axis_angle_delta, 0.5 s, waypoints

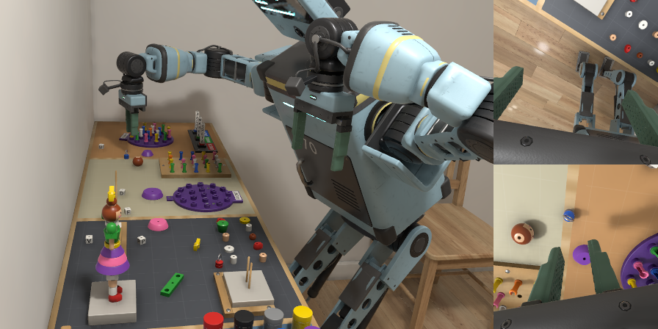R 412 -558 92, -1 0 -100, 5 -100 0, 28. L 321 244 280, 0 0 -100, 0 -100 0, 110. Base. Camera 892 926 576, -49 -80 -35, -86 50 8

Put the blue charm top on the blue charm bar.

right position: 2.0 0.6 -2.1; rotation: -0.09 -0.21 0.97 2.1
left position: 0.0 0.0 0.0
base: 0.0 0.0 0.0
